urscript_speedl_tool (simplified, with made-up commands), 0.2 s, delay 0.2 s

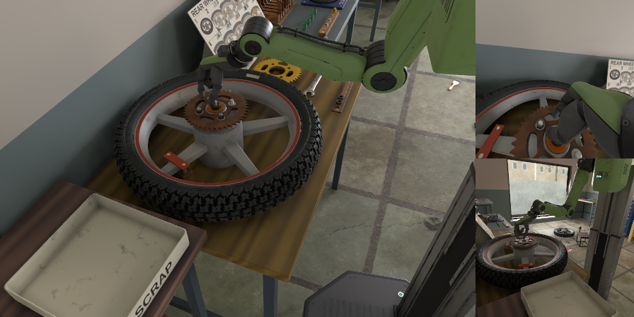R -115 582 829, -31 92 -23, -59 0 81, 11, tips 15 28 124, 15 65 125, 6 43 74, -10 40 66. Base. Camera 777, -4 70 71, 100 6 0

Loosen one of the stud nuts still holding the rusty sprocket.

speedl(in_tool([0.031, -0.006, 0.068, -0.08, 0.31, 0.09]), a=5)
rq_move(225)
set_thumb([0.000, 0.000, 0.000])
set_index([0.000, 0.000, 0.000])
set_middle([0.000, 0.000, 0.000])
set_ring([0.000, 0.000, 0.000])
set_base([0.000, 0.000, 0.00])
